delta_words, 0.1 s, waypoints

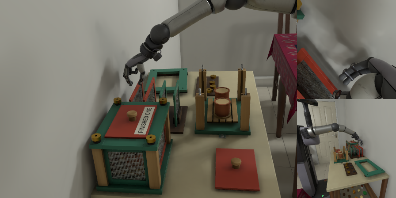R -93 501 1173, -4 100 0, -99 -4 12, 20, tips 13 23 105, 20 56 106, 6 55 106, -8 34 56. Base. Camera 661, -4 44 90, 100 9 0

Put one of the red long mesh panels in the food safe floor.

R down 12 away 1 cw 1 close 1t500500500i500500500m500500500r500500500 B500500500
